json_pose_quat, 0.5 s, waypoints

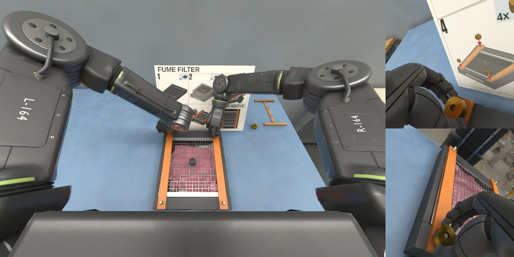R 453 -105 66, 0 0 -100, -95 30 0, 25, tips 13 21 105, 20 58 105, 5 58 105, -8 34 55, -18 33 50. L 452 106 65, 0 0 -100, -60 -80 0, 26, tips 12 -20 105, 20 -58 105, 5 -58 105, -8 -34 55, -18 -33 50. Base. Head 0 55. Camera 127 0 554, 57 0 -82, 0 -100 0
{"right": {"position": [0.453, -0.105, 0.066], "rotation": [0.001, 0.591, -0.807, -0.002], "gripper": 0.025, "thumb": [0.013, 0.021, 0.105], "index": [0.020, 0.058, 0.105], "middle": [0.005, 0.058, 0.105], "ring": [-0.008, 0.034, 0.055], "little": [-0.018, 0.033, 0.050]}, "left": {"position": [0.452, 0.106, 0.065], "rotation": [0.002, 0.949, -0.316, 0.000], "gripper": 0.026, "thumb": [0.012, -0.020, 0.105], "index": [0.020, -0.058, 0.105], "middle": [0.005, -0.058, 0.105], "ring": [-0.008, -0.034, 0.055], "little": [-0.018, -0.033, 0.050]}, "base": [0.000, 0.000, 0.000], "head": [0.001, 0.960]}

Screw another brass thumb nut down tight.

{"right": {"position": [0.453, -0.106, 0.064], "rotation": [-0.001, 0.408, -0.913, -0.001], "gripper": 0.005, "thumb": [0.018, 0.060, 0.084], "index": [0.018, 0.038, 0.097], "middle": [0.004, 0.039, 0.096], "ring": [-0.008, 0.034, 0.052], "little": [-0.017, 0.034, 0.048]}, "left": {"position": [0.452, 0.107, 0.065], "rotation": [0.002, 0.861, -0.508, -0.001], "gripper": 0.006, "thumb": [0.018, -0.060, 0.084], "index": [0.018, -0.038, 0.098], "middle": [0.004, -0.039, 0.096], "ring": [-0.008, -0.033, 0.052], "little": [-0.017, -0.033, 0.048]}}
